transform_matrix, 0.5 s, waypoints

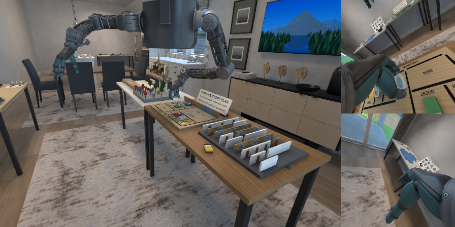R 391 -471 1207, 0 0 -100, 100 -1 0, 96, tips 15 -12 123, 21 106 124, 4 106 125, -13 107 122. L -159 0 951, 1 0 -100, -82 57 -1, 45, tips 16 -12 124, 23 -73 126, 6 -72 125, -10 -43 55. Base. Camera 1198 328 1366, -90 -24 -37, -26 97 2
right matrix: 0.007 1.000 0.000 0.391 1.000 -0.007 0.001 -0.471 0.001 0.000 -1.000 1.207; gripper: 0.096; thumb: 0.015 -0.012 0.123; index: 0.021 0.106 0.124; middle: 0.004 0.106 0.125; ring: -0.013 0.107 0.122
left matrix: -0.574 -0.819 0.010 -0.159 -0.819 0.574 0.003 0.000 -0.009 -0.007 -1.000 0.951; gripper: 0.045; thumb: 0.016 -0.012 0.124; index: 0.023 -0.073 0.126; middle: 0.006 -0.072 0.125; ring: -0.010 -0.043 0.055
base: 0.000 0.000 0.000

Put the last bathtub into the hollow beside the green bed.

right matrix: 0.007 1.000 0.001 0.391 1.000 -0.007 0.001 -0.472 0.001 0.001 -1.000 1.207
left matrix: -0.730 -0.684 0.000 -0.277 -0.684 0.730 0.001 -0.039 -0.001 0.000 -1.000 0.939; gripper: 0.030; thumb: 0.016 -0.029 0.122; index: 0.023 -0.066 0.125; middle: 0.006 -0.064 0.123; ring: -0.010 -0.042 0.056
